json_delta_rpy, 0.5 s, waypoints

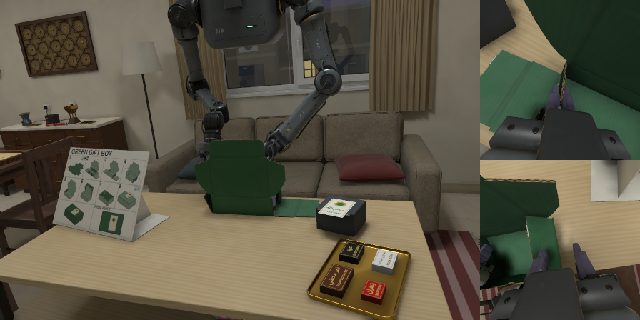R 308 -94 121, 46 -1 -89, -1 -100 0, 50. L 352 153 26, 63 18 -75, 27 -96 0, 7. Base. Camera 1462 448 545, -90 -32 -29, -31 95 -10

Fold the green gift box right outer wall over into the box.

{"right": {"position": {"x": 17.6, "y": 45.5, "z": -26.9}, "rotation": {"roll": -0.2, "pitch": -6.3, "yaw": 0.2}, "grip": 0.70}, "left": {"position": {"x": -0.6, "y": -3.2, "z": -2.9}, "rotation": {"roll": 0.1, "pitch": -0.8, "yaw": -0.5}, "grip": 0.00}}
